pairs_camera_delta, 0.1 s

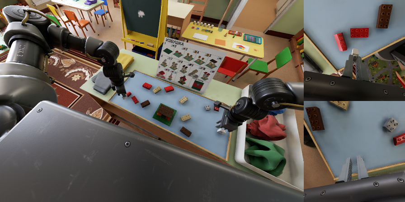R 369 130 561, 0 49 87, 51 -75 42, 14. L -184 -45 663, 0 49 87, 32 83 -46, 9. Base. Camera 669, 0 -49 -87

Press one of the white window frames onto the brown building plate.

R: position x=+46 y=+20 z=+1 rotation rx=+0.1 ry=+0.2 rz=+0.3 | L: position x=+58 y=+19 z=-23 rotation rx=+0.0 ry=+5.2 rz=+9.2 grip=-8 | base forward=+0 left=+0 turn_left=+0.0
